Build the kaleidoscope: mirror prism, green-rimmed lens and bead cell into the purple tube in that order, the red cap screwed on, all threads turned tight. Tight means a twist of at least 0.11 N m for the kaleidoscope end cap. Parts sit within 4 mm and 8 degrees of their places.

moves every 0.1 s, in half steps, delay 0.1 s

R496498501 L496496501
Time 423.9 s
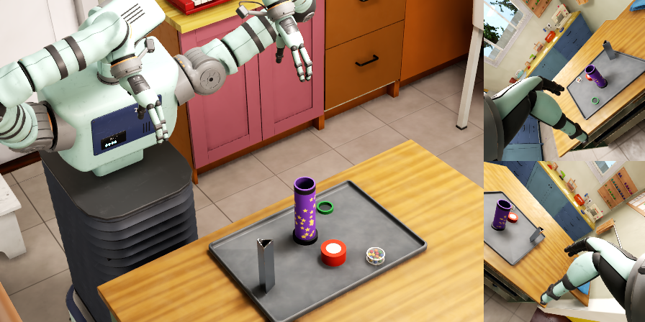C537 R445729587500600500554500416081t513490603i518589604m503590605e368699570 L519732643500600500446500584081t513510603i518411604m503410605e527730720

B499504498
B498513491
R501496504 B496526482
L505500509 B493539475
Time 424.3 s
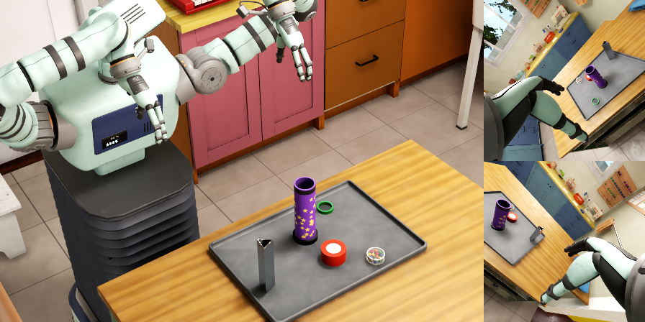C537 R444729588500600501553500415081t513490603i518589604m503590605e368699572 L520731642500600500447500585081t513510603i518411604m503410605e529730720

B491549469
B491556464
B491560461
B491561460
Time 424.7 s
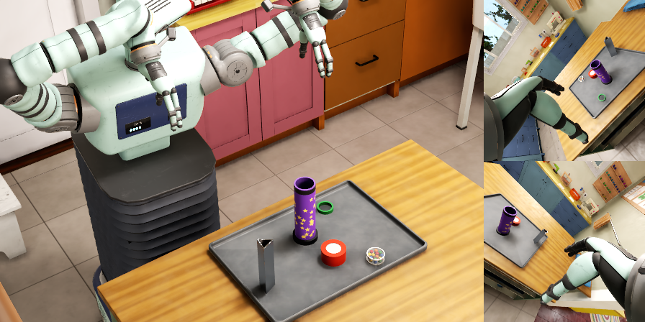C537 R453729600500600500544500410081t513490603i518589604m503590605e374698589 L534732647500600500456500590081t513510603i518411604m503410605e548731722

B491558462
B492553466
B493544471
B494533478
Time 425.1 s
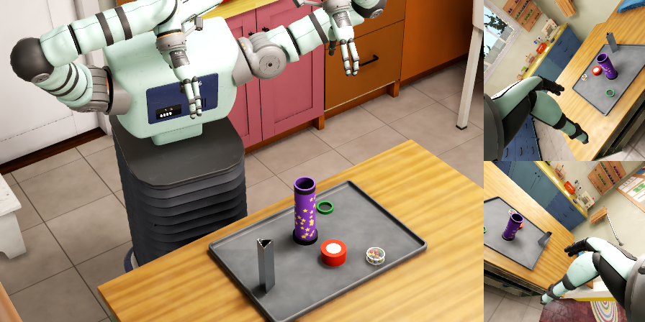C537 R463729609499600500535500406081t513490603i518589604m503590605e384699609 L548732648500600500465500594081t513510603i518411604m503410605e571730721

B496521487
hold
hold
B500500500
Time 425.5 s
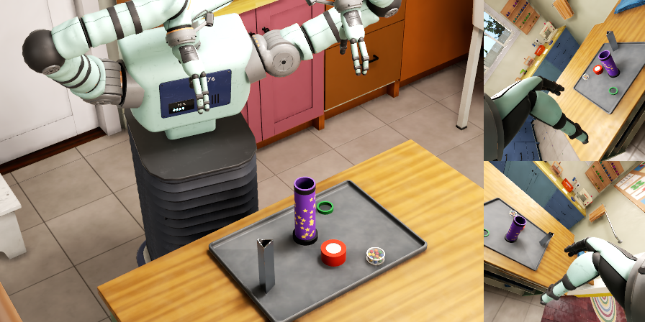C537 R467729613499600500531500405081t513490603i518589604m503590605e387699616 L553732648500600500469500595081t513510603i518411604m503410605e580729720

hold
L507500505500504502500
L505502503502508502500
L499504496504514499500
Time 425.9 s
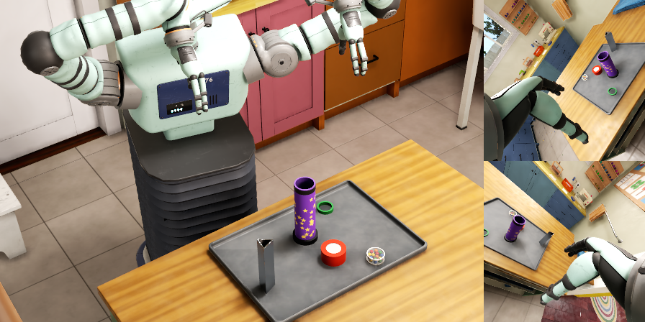C537 R467729613499600500531500405081t513490603i518589604m503590605e388699616 L553732648499600501471499596081t513510603i518411604m503410605e581730720

L495506491504518501500
L494508489505524503500e506510489
L498508486505528503500e508510485
L498508484502532502500e506506485
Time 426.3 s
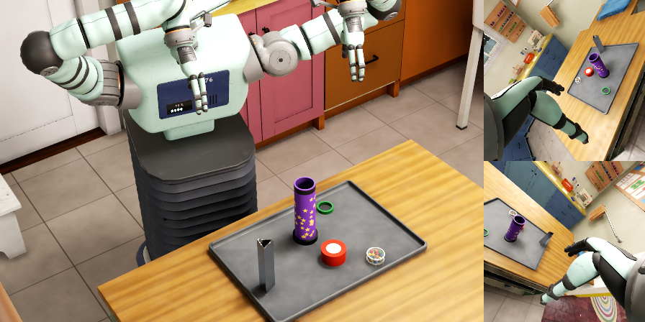C537 R466729613500600500531500405081t513490603i518589604m503590605e388699616 L553734645498600504487495599081t513510603i518411604m503410605e581731719

L493508481502536502500e506506485
L491508479501538504500e505504481
L488506476498538502500e505504479
L486504476496538501500e505502477
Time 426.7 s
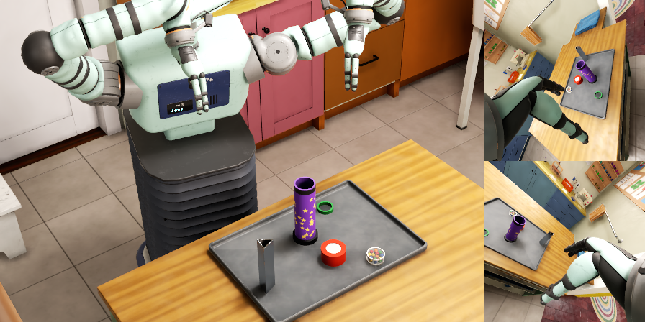C537 R467729613499600500531500405081t513490603i518589604m503590605e388699616 L552737640497600506514494599081t513510603i518411604m503410605e583733716

L486502476496536501500e503498477
L486500476496532501500e501492478
L486498478494530499500e501494478
L487498482494526499500e501496482
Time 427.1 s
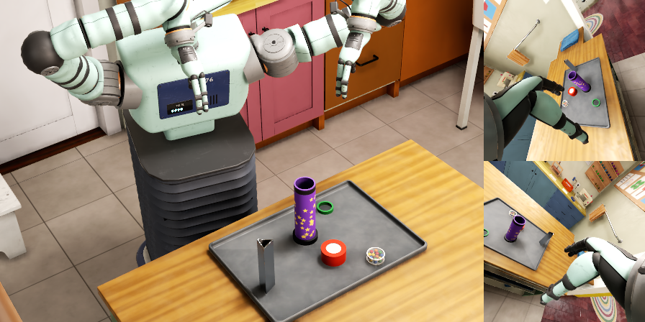C537 R467729613499600500531500405081t513490603i518589604m503590605e388699616 L550737635499600505537496593081t513510603i518411604m503410605e583732712

L490498485494520499500e500496488
L490496489496514499500e498492488
L493496495498508498500
L496496499498504500500
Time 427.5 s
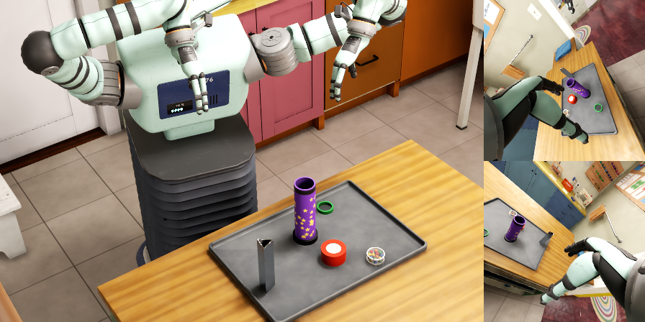C537 R467729613499600500531500405081t513490603i518589604m503590605e388699616 L548737631500600501552500585081t513510603i518411604m503410605e583730709

hold
hold
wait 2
L496496503
L494494503
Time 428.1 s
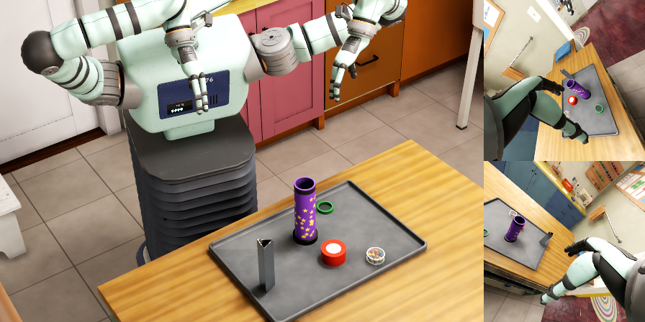C537 R467729613499600500531500405081t513490603i518589604m503590605e388699616 L548737631500600500553500585081t513510603i518411604m503410605e583730709

hold
hold
R501502494500502500500t500501501i500499501m500498500
R507508483t500507501i500493501m500493500
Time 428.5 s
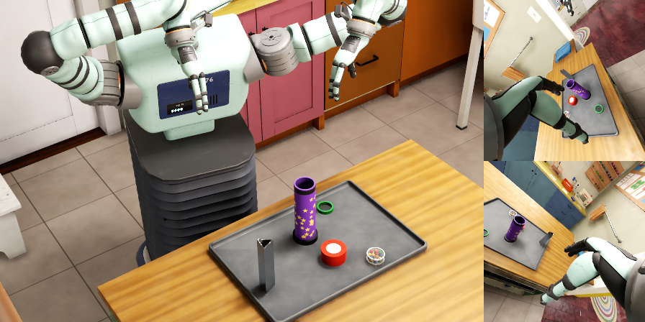C537 R467729613500600500530500405081t513490603i518589604m503590605e388699616 L547737631500600500553500585081t513510603i518411604m503410605e583730709

R517518465500506500500t500511501i500488501m500488500
R523528450500510500500t500514501i500490500m500488500
R531538437500512498500t500513500i500494499m500488500
R537542426498512498500t500512500i500493499m500488500
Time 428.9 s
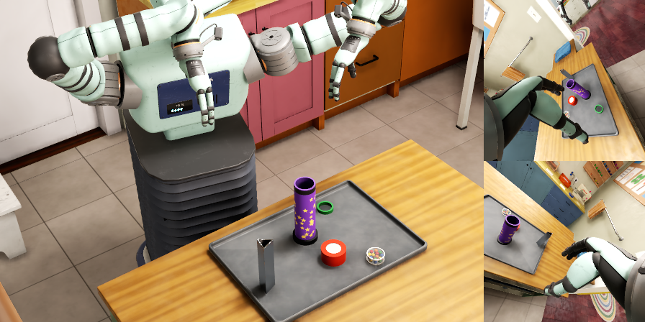C537 R472735604499600501525501403062t513502605i518576606m503577605e392701614 L547737631500600500553500585081t513510603i518411604m503410605e583730709

R539544421498514498500t500511500i500490500m500488500
R539546421500514498500t500506500i500489500m500495500 L496496503
R541546421500514498500t500504500i500496500m500495500
R541546421498514498500t500499500m500499500
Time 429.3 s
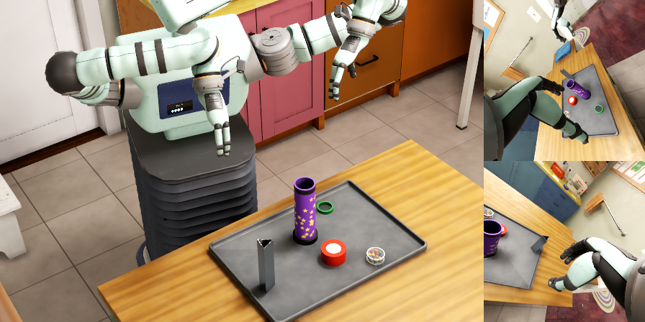C537 R481745587499600501515501401040t513513605i518566606m503566605e401706608 L547737631500600500553500585081t513510603i518411604m503410605e583730709

R540546419498514498500t500504499i500498499m500497499
R538544419498514498500t500501500i500497500m500499500
R539544421498514498500t500504500i500497500m500498500e564552482
R539546421498514498500t500509499i500494500m500497500
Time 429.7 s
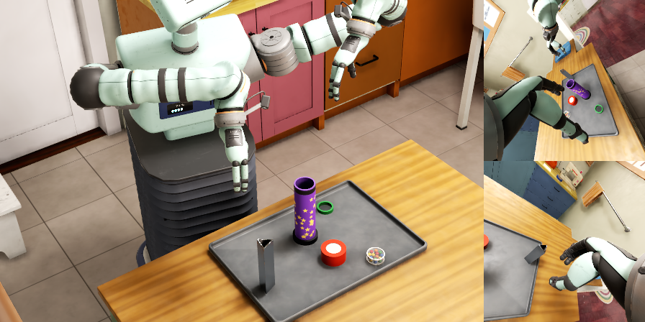C537 R490755569499600501504501400036t513515604i518564605m504564605e413714604 L547737631500600500553500585081t513510603i518411604m503410605e583730709

R537546424498516498500t500499500i501500500m500500501
R534542432498516498500t500498500i500501500m500501500
R525544452498512498500
R514544472498508498500
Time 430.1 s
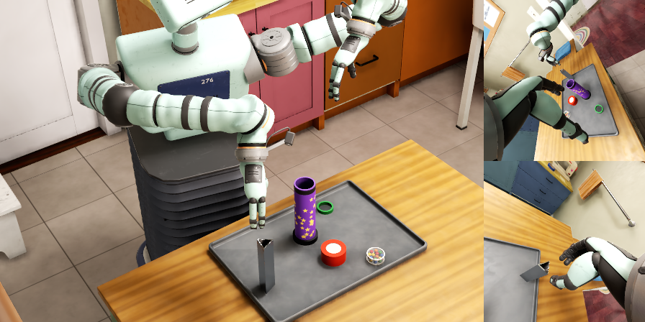C537 R498765554500600501494501400033t513517604i518562605m504563606e428725604 L547737631500600500553500585081t513510603i518411604m503410605e583730709

R504532487t500499500
R499520496498502498500
hold
R496500503
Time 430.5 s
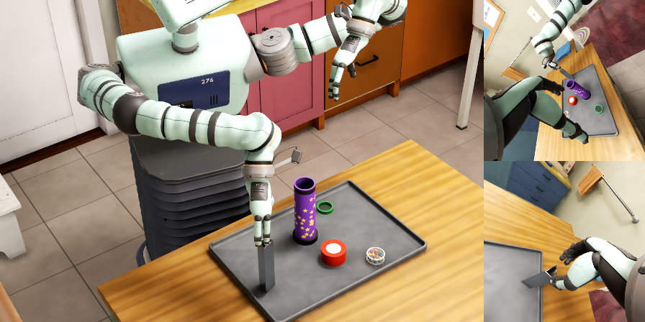C537 R500773550500600500490500401035t513516604i518563605m504564605e433730603 L547737631500600500553500585081t513510603i518411604m503410605e583730709

hold
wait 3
R496494503
R495494505
R495494505
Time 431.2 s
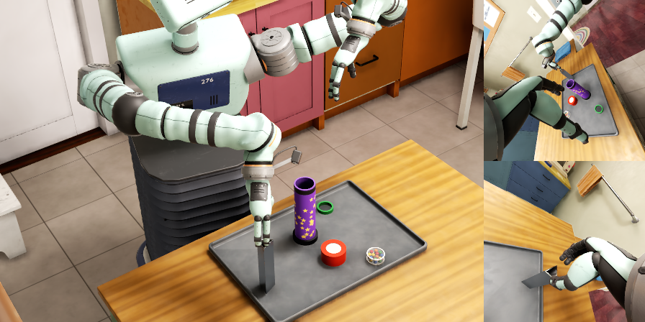C537 R500773550500600500490500401035t513515604i518563605m504564605e432730603 L547737631500600500553500585081t513510603i518411604m503410605e583730709

hold
hold
R496498501
R496508501
R498518502
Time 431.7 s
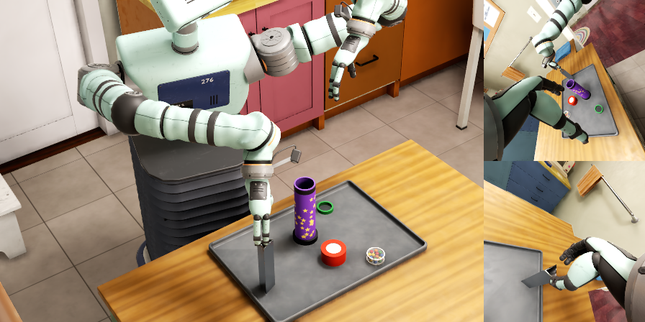C537 R500773550500600500490500401035t513515604i518563605m504564605e432730603 L547737631500600500553500585081t513510603i518411604m503410605e583730709

R498522502
R498522500
R498514500
R498506502
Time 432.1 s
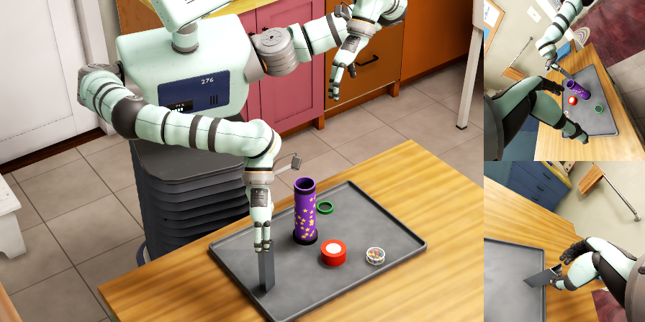C537 R500778550500600500490500401035t513515604i518563605m504564605e432733602 L547737631500600500553500585081t513510603i518411604m503410605e583730709

R496502503
hold
hold
hold
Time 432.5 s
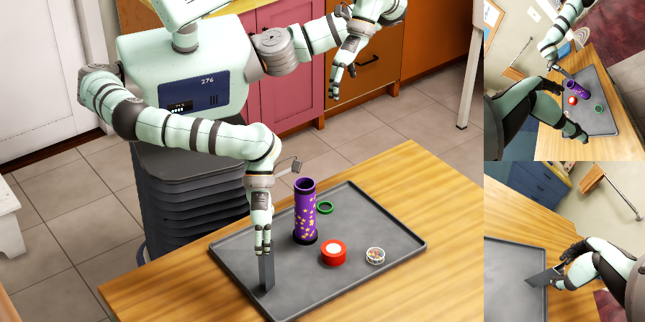C537 R500779550500600500490500400035t513515604i518563605m504564605e432733602 L547737631500600500553500585081t513510603i518411604m503410605e583730709

Rt500505500i500495500m500495500 Lt500495501i500505501m500506500
Lt500489501i500511501m500511500
Ri500495500m500495500 Lt500489501i500512501m500512500
Rt500504500i500495500m500495500 Lt500488500i500512500m500512500
Rt500503500i500495500m500495500 Lt500499500i500500499m500501500
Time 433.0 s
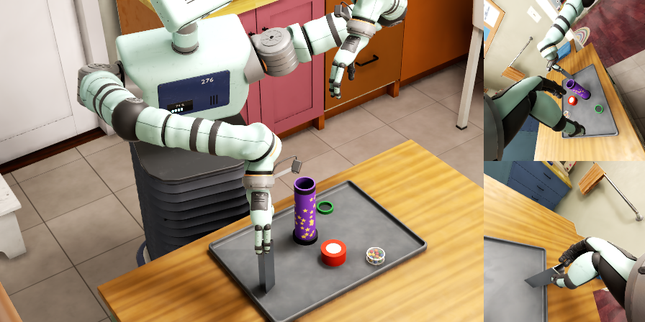C537 R500779550500600500490500401026t513520604i518558605m504559605e432733602 L547737631500600500553500585066t513500605i518422606m504421605e583730709

Rt500503500i500495500m500495500 Lt500493500i500503500m500502500
Rt500504500i500494500m500495500 Lt500496500i500503500m500504500
Rt500499500i500499500m500495500 Li500506500m500505500
Rm500494500 Lt500497500m500505500
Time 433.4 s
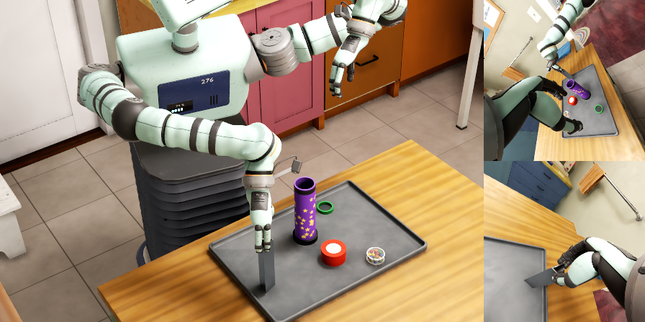C537 R500779550500600500490500401019t513522605i518553606m503554606e432733602 L547737631500600500553500585055t513494605i518427605m504426605e583730709

Rm500494500 Lt500495500i500503500m500501500
Rm500494500 Lt500499500i500501500m500502500
Rm500493499 Lt500497500i500503500m500502500
Rm500492499 Lt500501500i500499500m500501500
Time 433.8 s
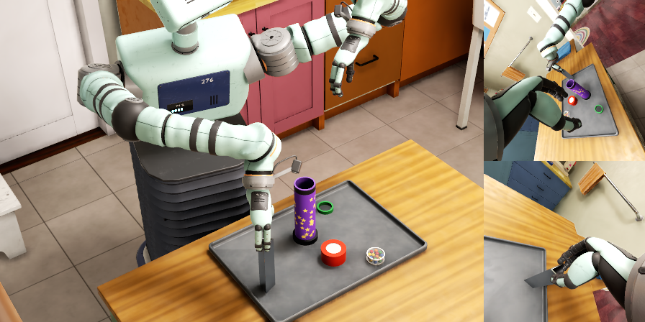C537 R500779550500600500490500401020t513519605i518554606m503549607e432733602 L547737631500600500553500585048t513491605i518430605m504429605e583730709

Rt500508499i500496499m500497498 Li500499500
Rt500514497i500492498m501498498
Rt501519495i499489497m501497497
R496492503t500514496i499492497 L496500501
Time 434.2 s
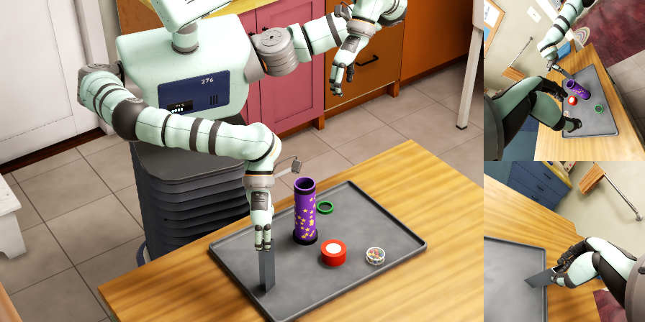C537 R500779550500600500490500401016t513521604i518552605m503548606e432733602 L547737631500600500553500585049t513491605i518430605m504430605e583730709

R496480503498498500500t500510498i499493498 L495510497
R499462504498496500500m500494497 L493526493
R502442510498494500500 L488544488
R505426521498486498500 L485562482
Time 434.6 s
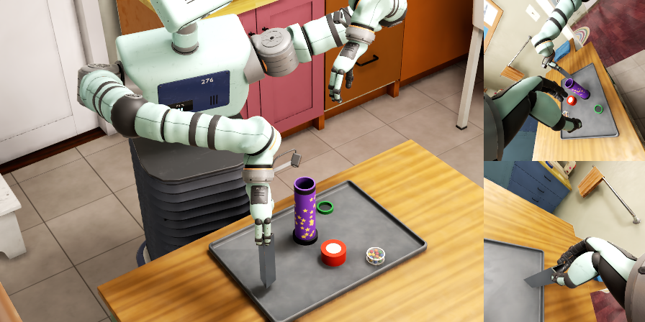C537 R500774550500600499492499400016t514522605i518552605m503548606e432731603 L547742630500600500553500585049t513491605i518430605m504430605e583730709

R511412533496478499500 L483578478
R517406542494472499500 L480586475
R522408549494470499500e496466515 L480588473500500498500
R525414559494470499500 L480590473
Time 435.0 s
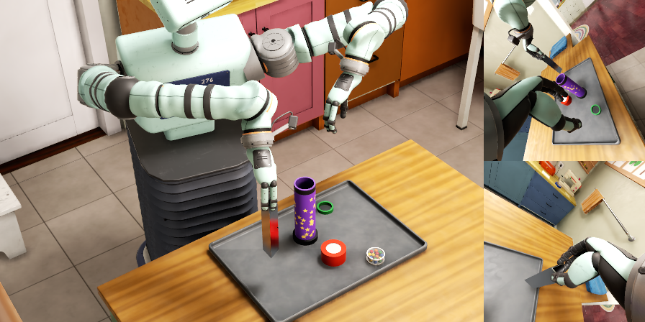C537 R504755558501600496509496401016t513521605i518552605m503547606e430722606 L543760624500600500553500585049t513491605i518430605m504430605e584733709

R530424566494472499500t499511497m501495498 L482590472
R536436577493470497500 L482588474
R539450585495470497500 L480590475
R539460585496472499500 L480586475
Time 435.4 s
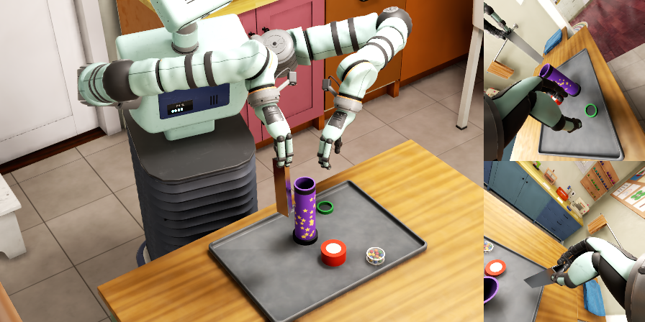C537 R512740573504600491531490406016t513522604i518552605m503548606e429714610 L540781618500600501553499585049t513491605i518430605m504430605e586739703

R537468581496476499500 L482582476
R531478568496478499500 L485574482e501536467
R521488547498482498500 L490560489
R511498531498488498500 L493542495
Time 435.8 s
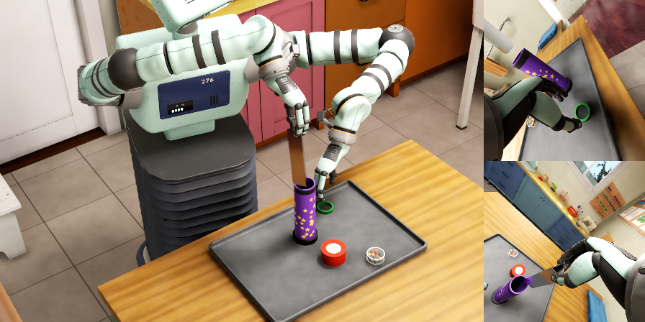C537 R520735588506599489548487413016t513522604i518552605m503548606e432709614 L536799613500600500553500585049t513491605i518430605m504430605e587748695

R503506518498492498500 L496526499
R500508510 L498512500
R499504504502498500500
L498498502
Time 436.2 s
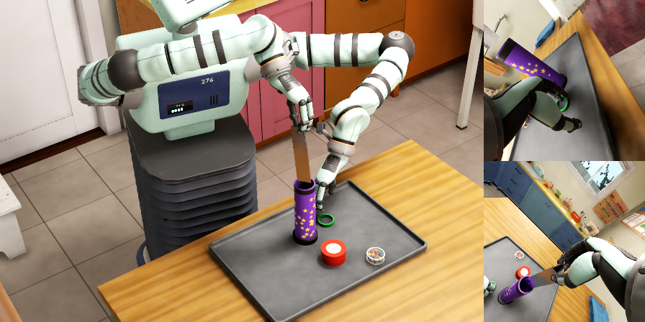C537 R522736592508599488552486416016t513522604i518552605m503548606e432710614 L536804612500600500553500585049t513491605i518430605m504430605e587752694

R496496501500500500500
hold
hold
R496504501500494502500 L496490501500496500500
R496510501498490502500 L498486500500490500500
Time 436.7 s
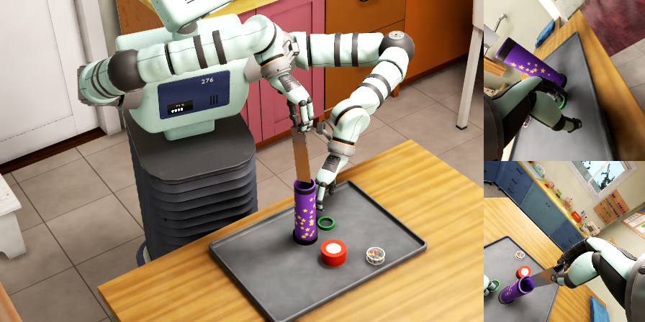C537 R522736592507599488552486416016t513522604i518552605m503548606e432710614 L536804612500600500553500585049t513491605i518430605m504430605e587752694

R496510501 L497480496500484500500
R496508503500498500500 L497476492500476500500
R495504505 L496480484500468498500
R493500507 L497488478500464498500
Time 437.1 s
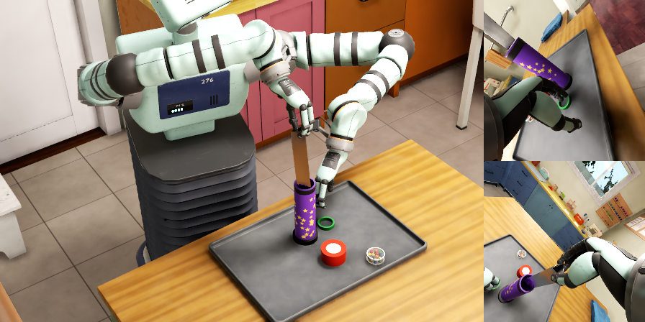C537 R521739591507599488556486418016t513522604i518552605m503548606e431711612 L536801611500600500542500591049t513491605i518430605m504430605e586750693

R498500500505500503500 L496496472498464500500
R503504493509500505500 L495502468498464500500
R508510487511500506500 L495506470500464500500
R507514483513500508500 L496508472500464500500
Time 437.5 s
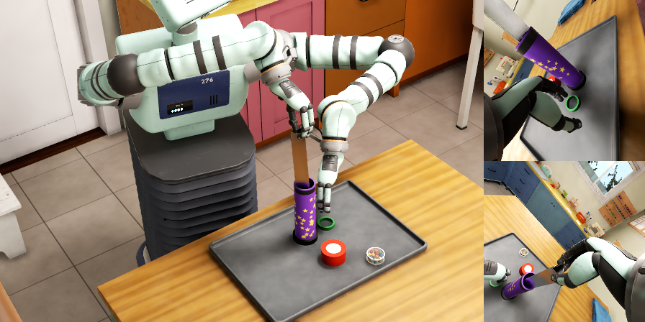C537 R522740591505600492557490418016t513522604i518552605m503548606e432712612 L536800605500600500516500599049t513491605i518430605m504430605e585752687

R506522487511500506500 L496506476498470498500
R503532491507500505500 L495506481500478498500
R499546496 L496506486500486500500
R498558500 L497506492500492500500
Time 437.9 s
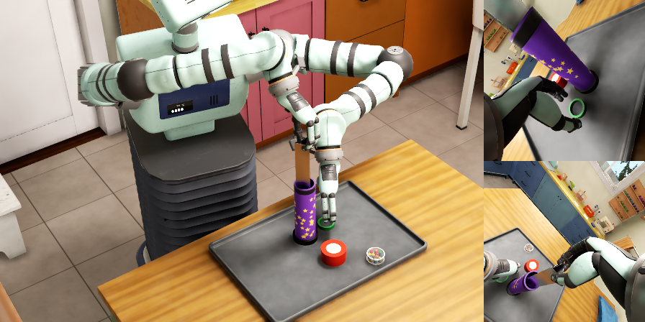C537 R524746588499600500557500418016t513522604i518552605m503548606e436716613 L536803600500600500494500600049t513491605i518430605m504430605e583755679

R496562503e498540476 L497504496500496500500
R496560503
R496554503
R496544503
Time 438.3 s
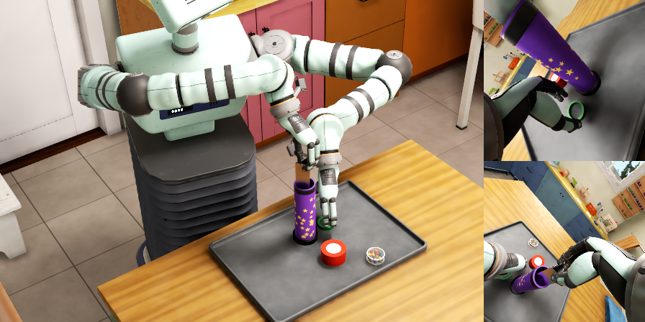C537 R524760588499600500557500418016t513522604i518552605m503548606e435723608 L535804598500600501490499599049t513491605i518430605m504430605e583756677

R496532503
R496522501
R498514500
R498508502
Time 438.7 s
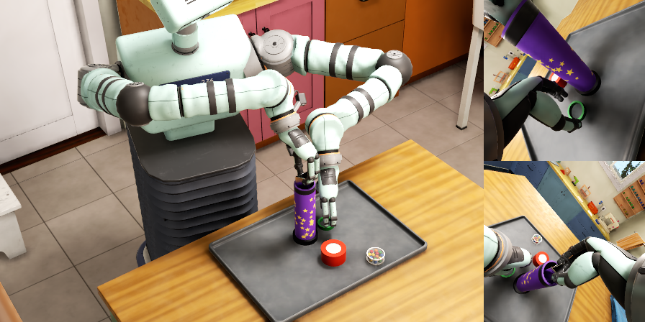C537 R523768588499600500557500418016t513522604i518552605m503548606e435727606 L535804598500600500490500600049t513491605i518430605m504430605e583756677

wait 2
R496496501
hold
L496498501
L496506501
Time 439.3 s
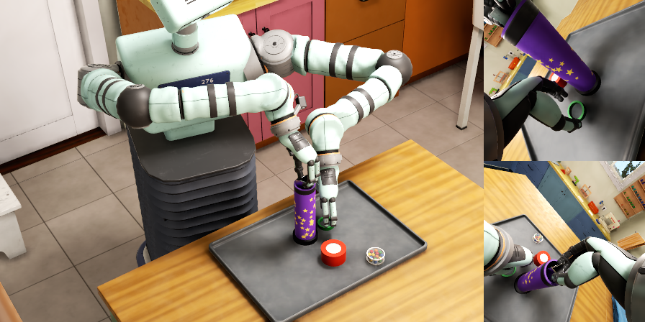C537 R523770588499600500557501418016t513522604i518552605m503548606e435727606 L535804598500600500490500600049t513491605i518430605m504430605e583756677

L498514502
L498518502
L498516500
L496512501
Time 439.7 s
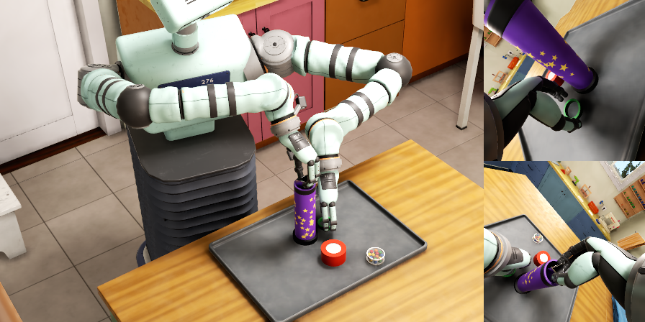C537 R524770588499600500557501418016t513522604i518552605m503548606e435727606 L535808598500600501490499599049t513491605i518430605m504430605e583758677

L496506503
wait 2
L498498500
hold
Rt499508498i500495498m500497498 Lt500498500i500503500m500503500
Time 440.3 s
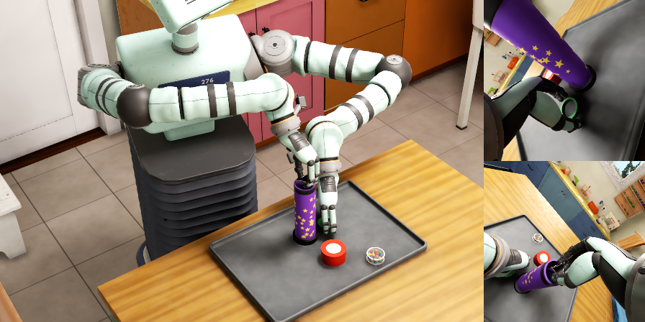C537 R523770588499600500557500418016t513522604i518552605m503548606e435727606 L535810598500600500490500600049t513491605i518430605m504430605e583759677

Rt499503499i500498499m500499499 Lt500495500i500505500m500505500
Rt500499500i500501500m500501500 Li500505500
Rt500499500i500501500m500501500 Lt500496500i500505500m500505500
Rt500498500i500502500m500502500 Lt500496500i500505500m500505500
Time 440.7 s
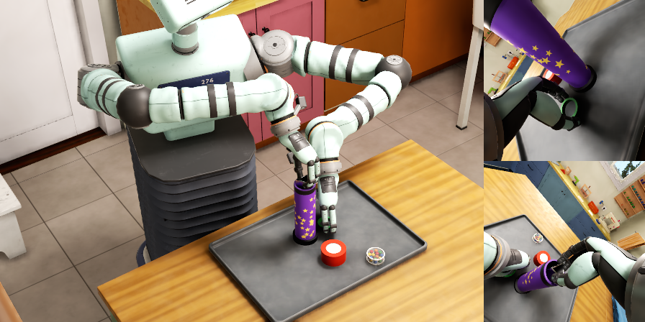C537 R523770588499600500557501418018t513520604i518553605m503549606e435727606 L535810598500600500490500600041t513487605i518434605m504433605e583759677

Rt500498500i500502500m500503500 Lt500496500i500505500m500505500
Rt500494500i499506500m500507500 Lt500496500i500505500m500505500
Rt500490500i499512500m501517499 Lt500501500i500500499m500505500
Rt500486500i500515500m501517499 Lt500498500i500502500m500501500
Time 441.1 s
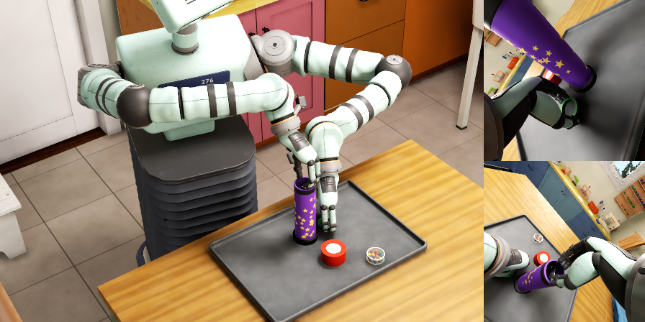C537 R523770588499600500557501418026t513517604i518557605m503554606e435727606 L535810598500600500490500600036t513485605i518437606m504437605e583759677

Rt500485500i500516500m500518499 Lt500493498i500504499m500501499
Rt500490500m500512500 Lt501488498i500506499m500502499
Rt500496500 Lt501488498i500507499m500503499
Lm500504499
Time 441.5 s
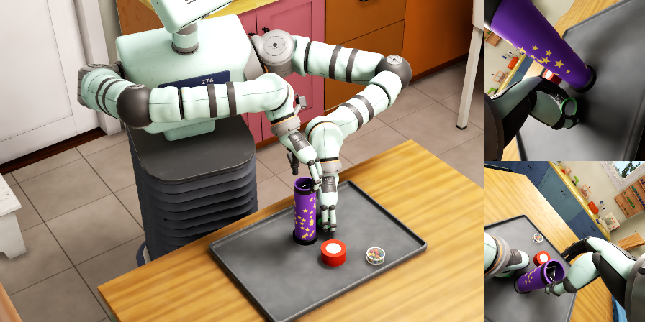C537 R524770588499600500557501418060t513502605i518574606m503574605e435727606 L535810598500600500490500600034t513484604i518438605m504437605e583759677

Rt500501500
Li499508499
R496490501502500498500
R494482501505502493500 L496496503
R488478498508502487500 L498486502
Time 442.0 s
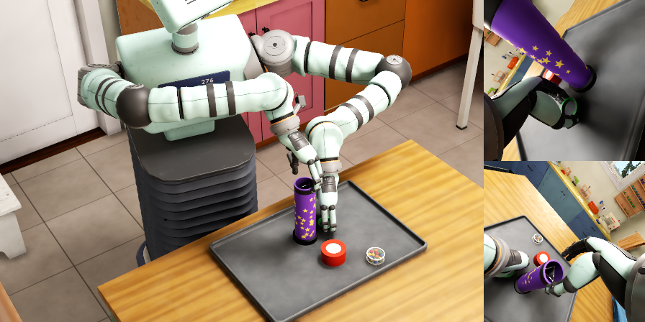C537 R523768588500600501557501418060t513503605i518575605m503575606e435727606 L535810598500600500490500600034t513484604i518438605m503437605e583759677

R483482496511502480500 L498472502498502498500
R479490495512504474500 L500448500498506498500
R477500493516506471500 L506426501499510496500
R473512494518506469500 L512408500499518494500
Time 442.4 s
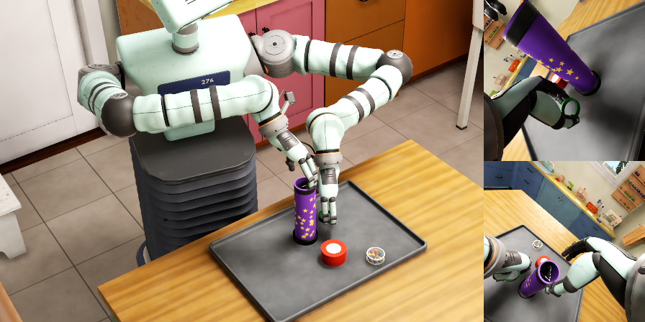C537 R521766587517598509554499416060t513503605i518575605m503575606e427730601 L536802598501600499493501600034t513484604i517438605m503437605e583756678

R473520494518506469500e443566468 L518396499499524494500
R474524492518506469500 L520390501497528494500
R477526493516506469500 L516390500497530494500
R479528495516506469500 L497398490497532492500
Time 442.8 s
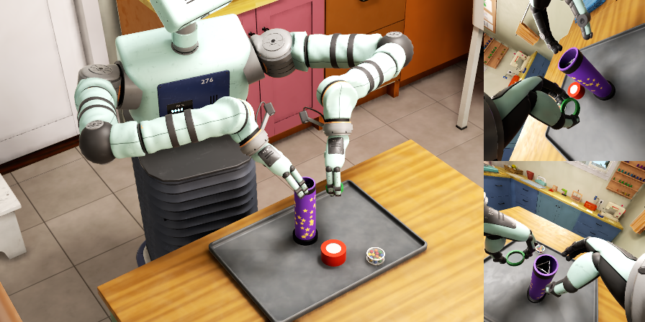C537 R516771585539590520550498413060t513503605i518575605m503575606e414742595 L540780598505600497512502599034t513484604i517438605m503437605e584746682

R481528497518506469500 L473410480497534492500
R483528496518504469500 L443442472499530492500
R485530496518504469500 L422474469499524492500
R487532496515506467500 L429496472497520494500
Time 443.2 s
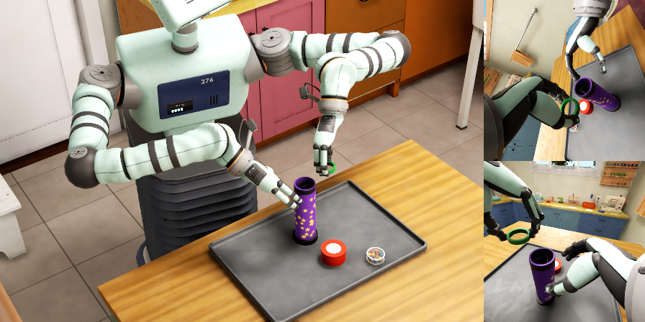C537 R514777585560575529546498411060t513503605i518575605m503575606e404757592 L533764593510599494535502594034t513484604i517438605m503437605e580741676

R490530500516506469500 L451504481497516496500
R492526501516506471500 L471510492498512498500
R494520503516506471500 L484512498
R494520501513504476500 L494508501500502500500
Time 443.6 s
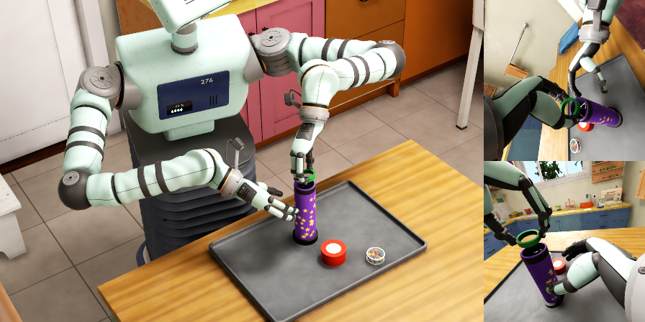C537 R512783584576555534541499409060t513503605i518575605m503575606e397773594 L523766589511599492545502589034t513484604i517438605m503437605e576742666

R496522501509502482500 Lt500490498
R498516502506502487500
R501508504503502491500
hold
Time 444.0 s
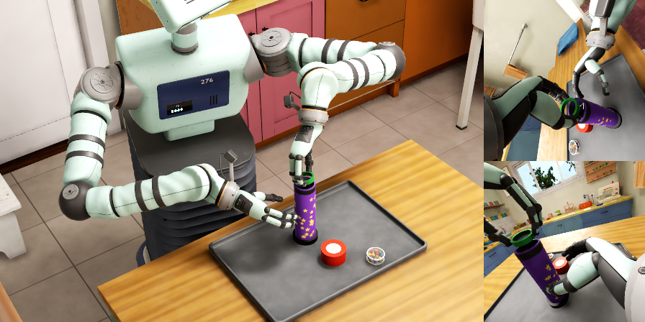C537 R512787584583543535539500408060t513503605i518575605m503575606e395785598 L523767589511599492545502589034t513484604i517438605m503437605e576743666

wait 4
R500498502
hold
R500496502
hold
